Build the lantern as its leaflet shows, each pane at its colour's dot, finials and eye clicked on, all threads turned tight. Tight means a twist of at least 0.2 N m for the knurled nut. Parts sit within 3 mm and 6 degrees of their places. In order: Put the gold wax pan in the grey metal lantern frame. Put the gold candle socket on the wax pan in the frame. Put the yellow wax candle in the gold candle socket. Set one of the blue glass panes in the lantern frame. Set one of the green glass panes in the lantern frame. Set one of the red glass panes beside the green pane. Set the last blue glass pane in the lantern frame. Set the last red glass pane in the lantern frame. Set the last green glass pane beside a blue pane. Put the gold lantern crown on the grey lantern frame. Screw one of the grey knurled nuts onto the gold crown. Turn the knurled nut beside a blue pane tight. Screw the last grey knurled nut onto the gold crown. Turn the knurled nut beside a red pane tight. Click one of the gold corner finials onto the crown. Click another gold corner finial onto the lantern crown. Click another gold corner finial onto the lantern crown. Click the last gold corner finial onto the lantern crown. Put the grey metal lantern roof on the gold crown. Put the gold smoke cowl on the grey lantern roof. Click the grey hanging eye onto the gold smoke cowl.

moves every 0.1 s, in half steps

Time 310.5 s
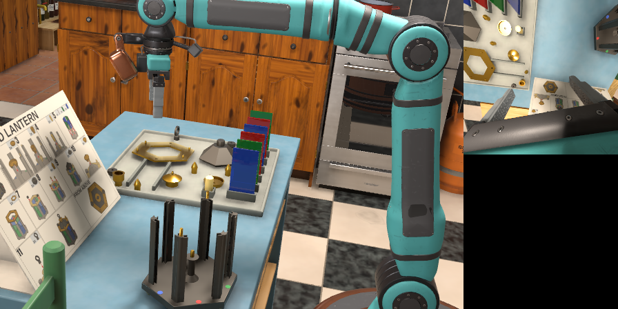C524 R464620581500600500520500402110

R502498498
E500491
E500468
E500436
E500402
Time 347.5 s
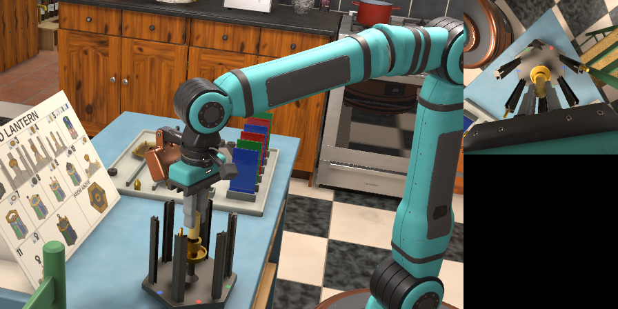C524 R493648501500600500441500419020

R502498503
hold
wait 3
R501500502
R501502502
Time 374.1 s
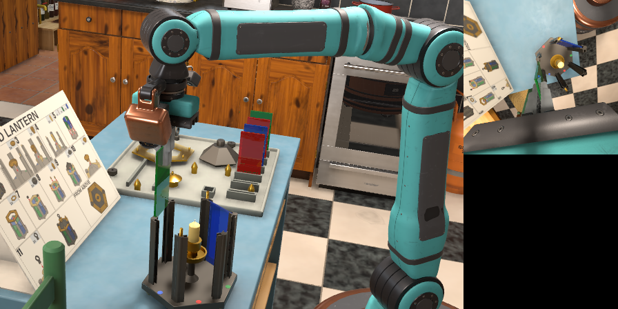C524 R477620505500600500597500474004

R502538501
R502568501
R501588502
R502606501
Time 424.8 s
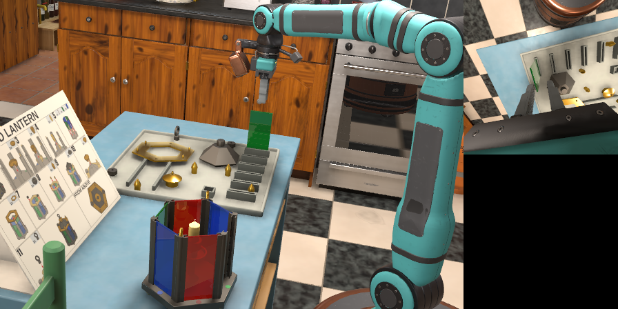C524 R532641671500600499482499402027

R505536517
R503522506
R502512500
hold
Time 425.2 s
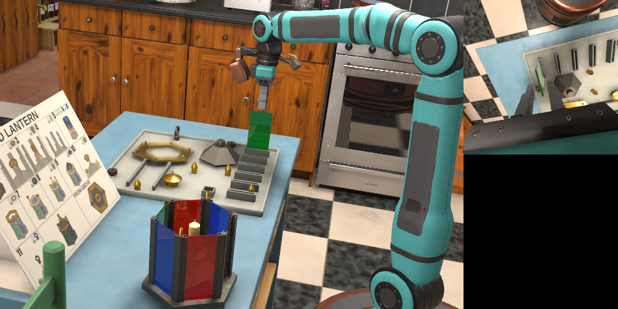C524 R532646674500600500482500402027

hold
R502498500
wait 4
R501498496
hold
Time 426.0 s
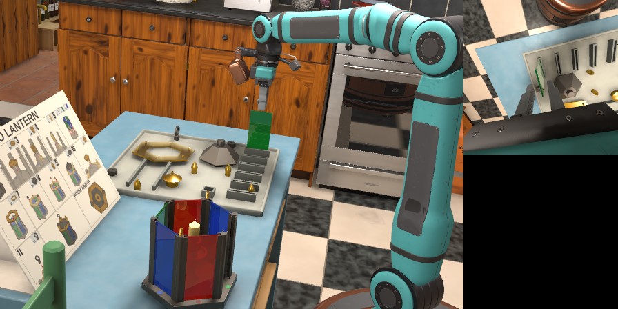C524 R532646674500600500482500402027

hold
R504496497
hold
hold
R501504496
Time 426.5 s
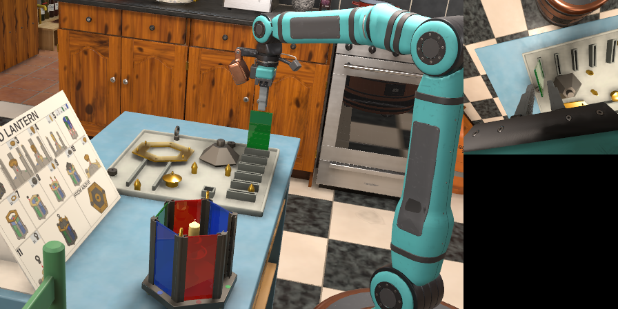C524 R532646673500600500482500402027

R501514494500498500500
R501526494
R501538496
R502544498
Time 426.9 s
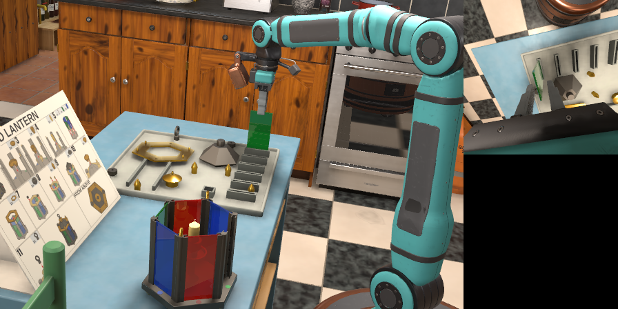C524 R532650673500600500483500401027

R502542500
R502534500
R504526499
R502514498
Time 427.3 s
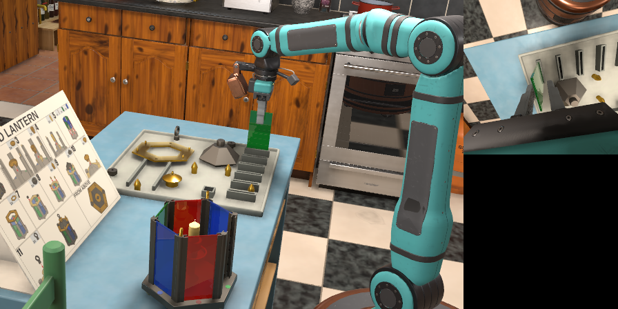C524 R532657673500600500483500401027

R502506498
R502502498
hold
R502498500500500500473
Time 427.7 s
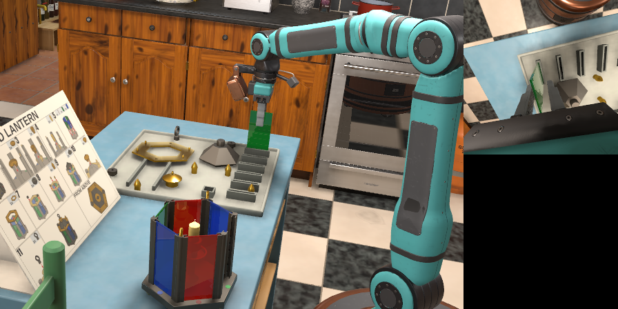C524 R532658673500600500483500401027

hold
hold
hold
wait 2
R504478497
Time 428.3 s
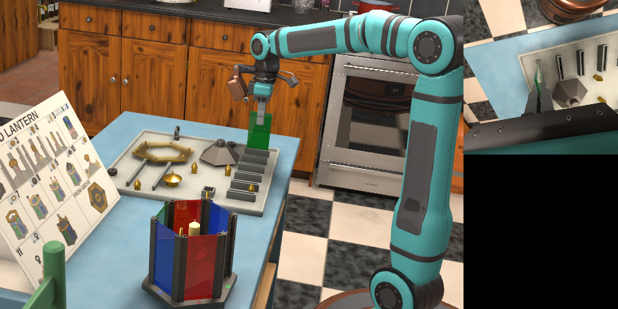C524 R532658673500600500483500401004

R504456497
R503426495
R500406490500498502500
R498398464500492500500
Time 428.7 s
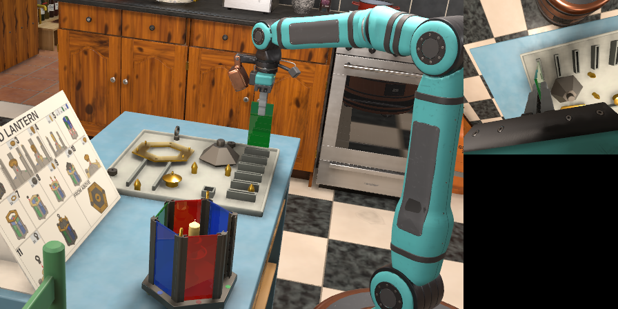C524 R532648672500600500483500401004

R493402432500484500500
R490422398500476500500
R486442377500470500500
R485460365500468500500
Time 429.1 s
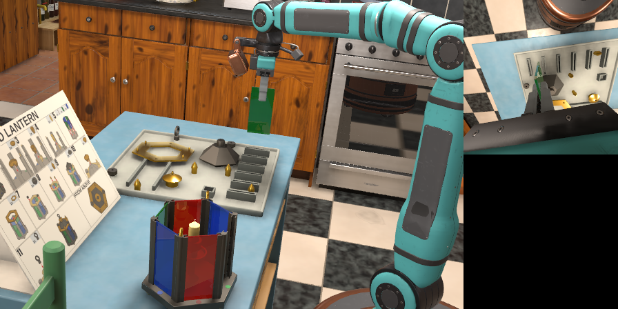C524 R530635658500600501495501400004

R484470361498466500500
R484472358498466500500
R485474359498466500500
R486474358498466502500
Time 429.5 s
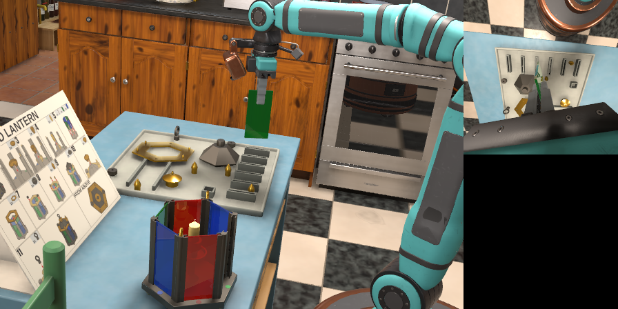C524 R527630635501600501515501401004

R485476358498466502500
R486474358498466502500
R485474358498468500500
R485474359498468499500
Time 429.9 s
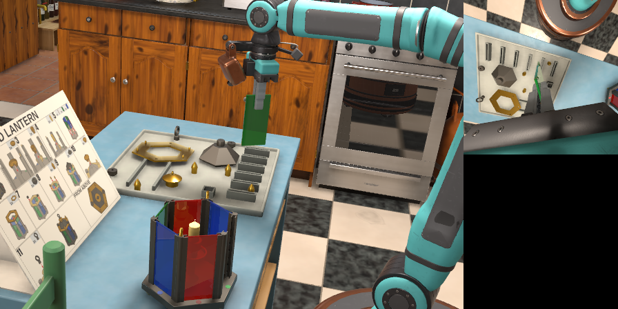C524 R524626612500600501534501406004

R485474359498466499500
R484474359497466501500
R484476360497466501500
R484476360497466501500
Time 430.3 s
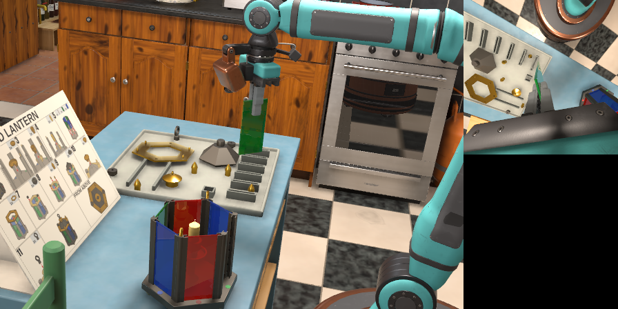C524 R521622588500600501551501414004

R485476358499466502500
R484474359499466502500
R484474358497466500500
R484474359498466499500
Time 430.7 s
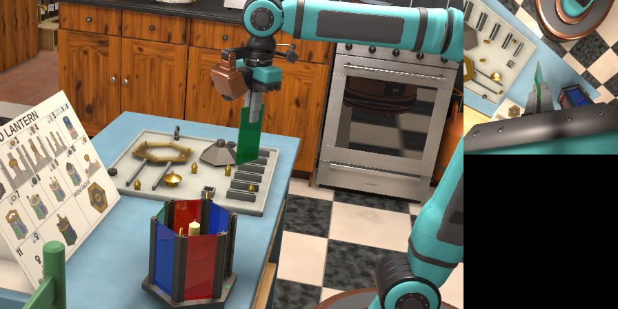C524 R518618565500600501567501426004

R484476358499466499500
R484476359497466500500
R483474359497466500500
R483474359497466500500
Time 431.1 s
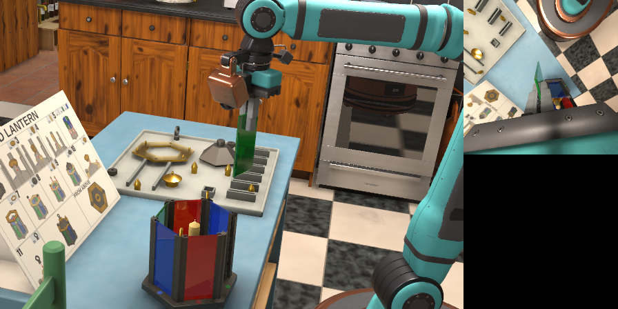C524 R515614541500600501581501441004

R483474359497466500500
R484476360497468499500
R484478359498468501500
R483486357500466500500
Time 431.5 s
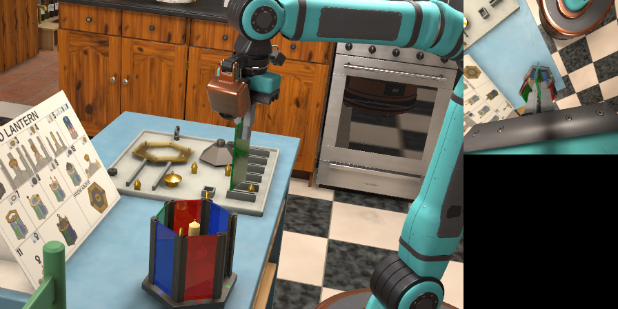C524 R512609518500600501590500457004

R484496364500466500500
R487516391497474499500
R490532425497482499500
R496538459
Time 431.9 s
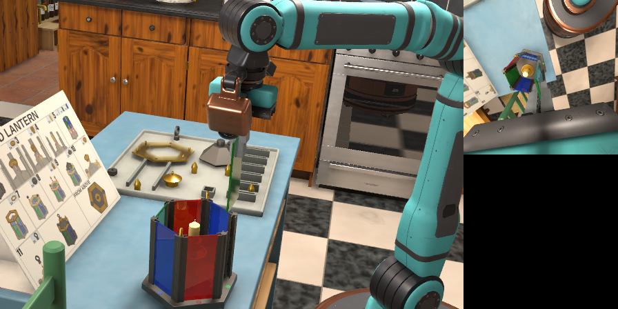C524 R510611498500600501596500473004

R499532484
R501520496
R500510500
hold
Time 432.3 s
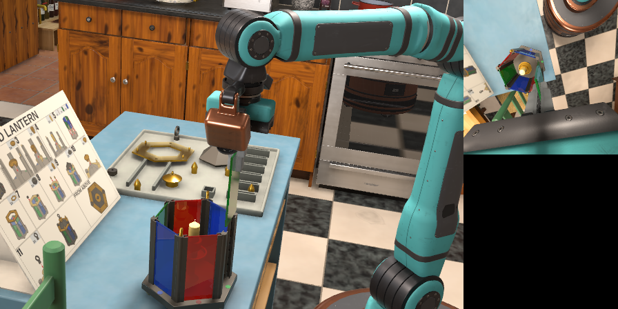C524 R510616496500600500597500474004

hold
hold
R502498501
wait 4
R503498503
hold
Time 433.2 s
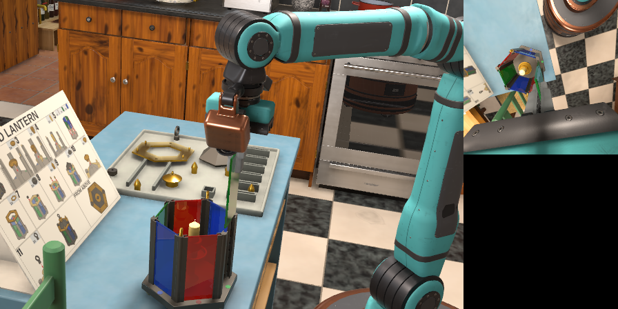C524 R510616496500600500597500474004

hold
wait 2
R501500502
R501502504
R501506504
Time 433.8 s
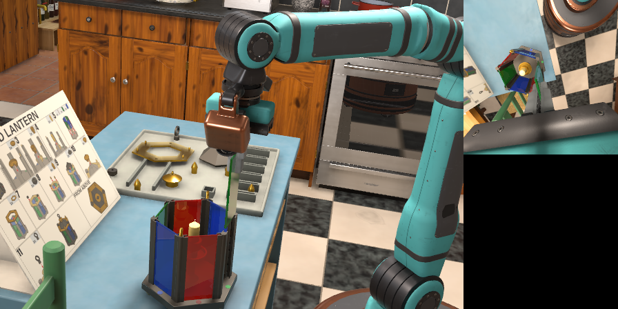C524 R509617496500600500597500474004

R501506502
R502508501
R502508501
R502508501
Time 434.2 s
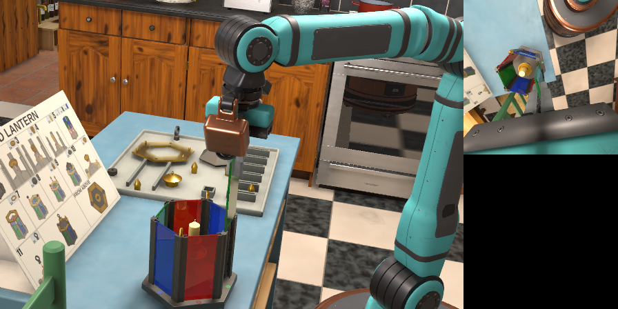C524 R509618497500600500597500474004

R501506502
R501504502
R502502501
hold
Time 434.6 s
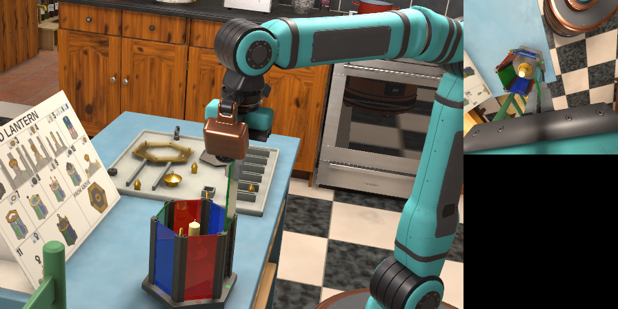C524 R509620497500600500597500474004

hold
hold
R501516502
R501538502
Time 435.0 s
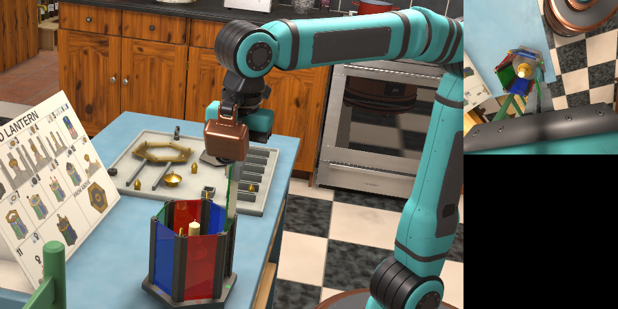C524 R509621497500600500597500474004

R501568502
R502588501
R502608501
R502614501
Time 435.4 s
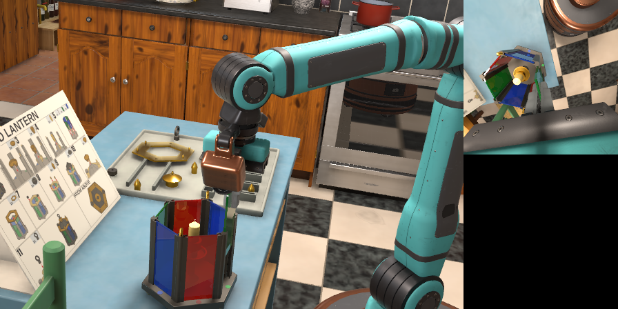C524 R509637497501600500597500474004

R502604501
R502582501
R502556501
R502538501
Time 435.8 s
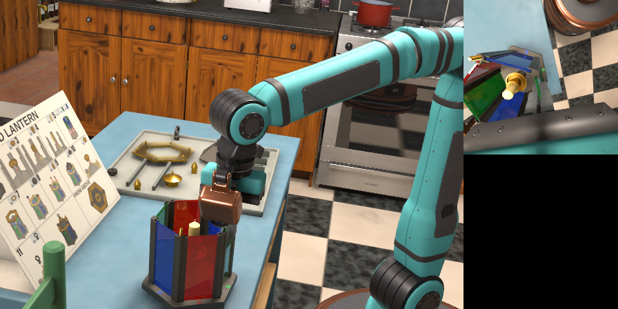C524 R509651497500600500597500474004

R502522501
R502512501
hold
hold
hold
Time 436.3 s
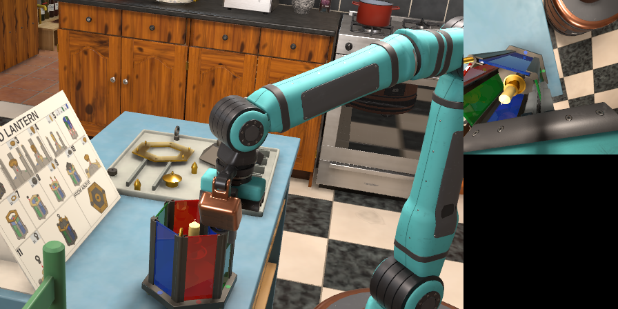C524 R510653497500600500597500474004

R500498500500500500511
hold
hold
R502498501
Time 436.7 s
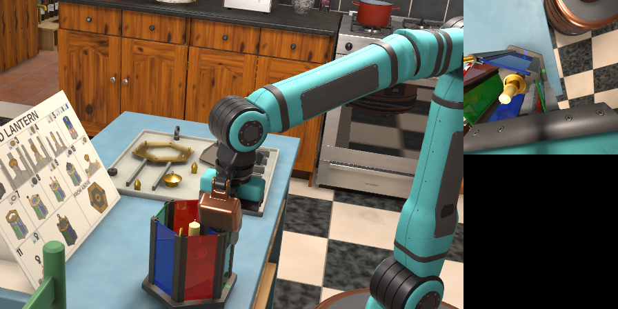C524 R509653497500600500597500474015

hold
hold
hold
R501478502
R501458502
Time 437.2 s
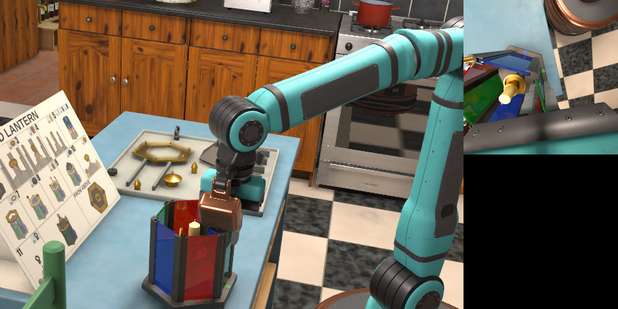C524 R509653497500600500597500474015

R502428501
R501408504
R496392518
R490394540500500500540
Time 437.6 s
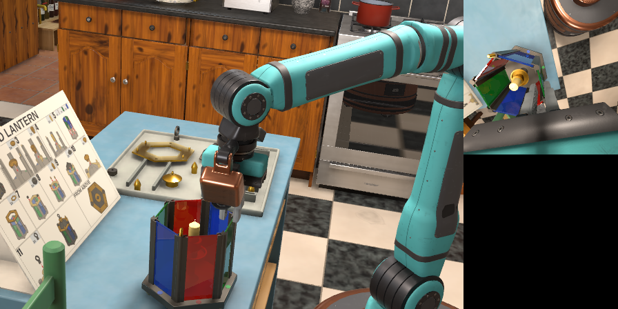C524 R509639497500600500597500474015

R481426575498498501540
R472466607498498501536
R465500627
R462518634501498502500
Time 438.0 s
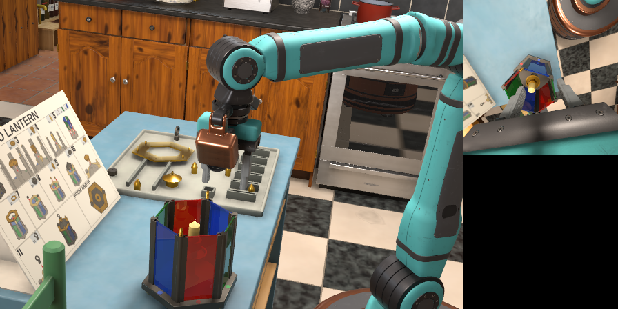C524 R505630512500600499597499475063

R463526636500498502500
R464528635500498502500
R464528637498498500500
R464530637
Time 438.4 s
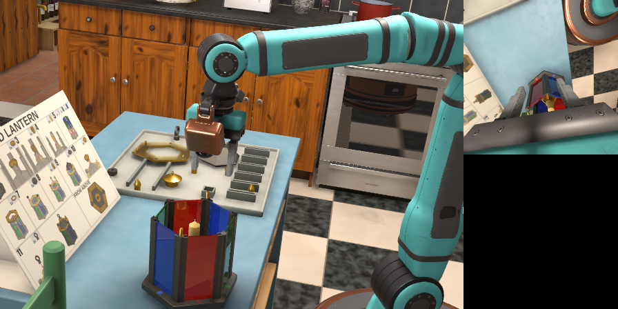C524 R498635535500600498597500476063

R463530637500498502500
R463530635500498502500
R462528634500498502500
R462528634500498500500
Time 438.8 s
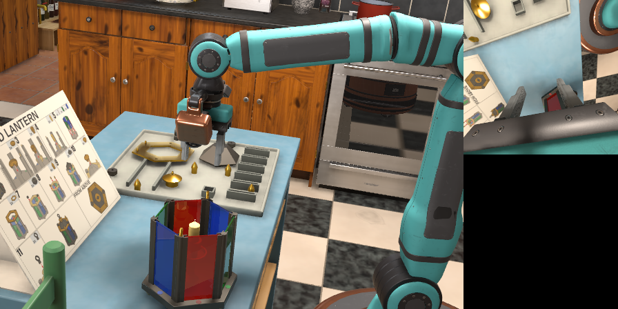C524 R492640557499600496597500477063

R464528636500498500500
R463530636500498502500
R463530635500498502500
R463530635500496502500
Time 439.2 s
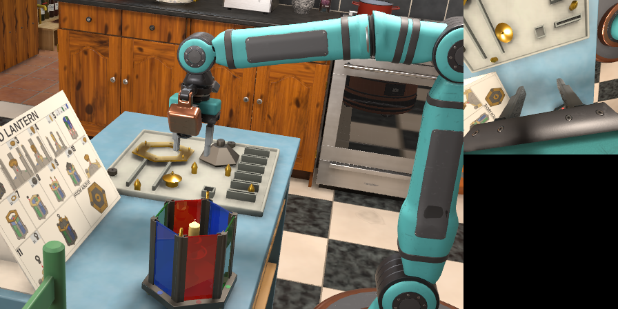C524 R486645580499600495598500478063

R462528635
R463528635500498500500
R462528634500498500500
R462530634
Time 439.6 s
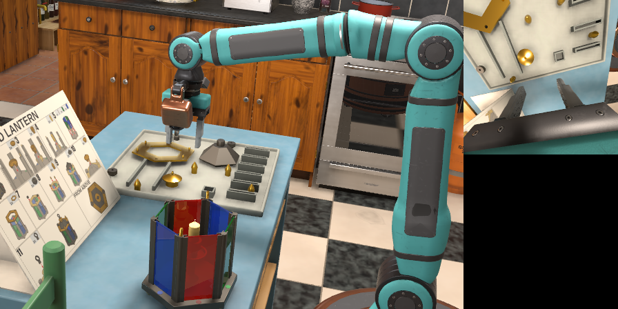C524 R479650602499600494598500480063

R462530634500498502500
R463530634500498502500
R463528634498498500500
R463528633
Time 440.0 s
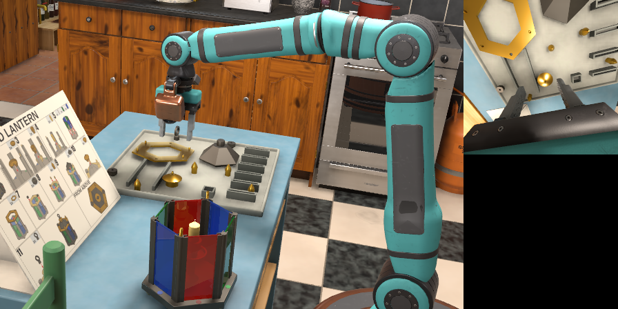C524 R473655625499600493598500481063

R462530633500498500500
R463532631500498502500
R467542628500498502500
R468554617500498500500
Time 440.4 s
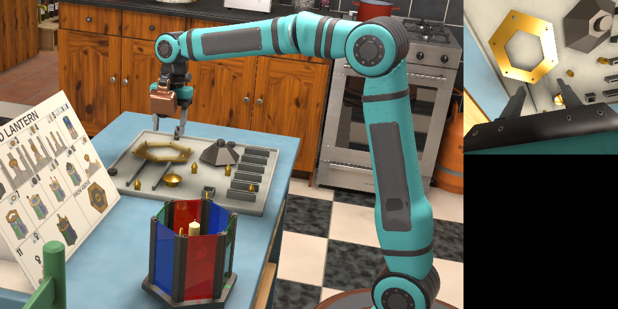C524 R466660647498600492598500482063

R475560590500498500500
R484560558
R493548530
R498534513
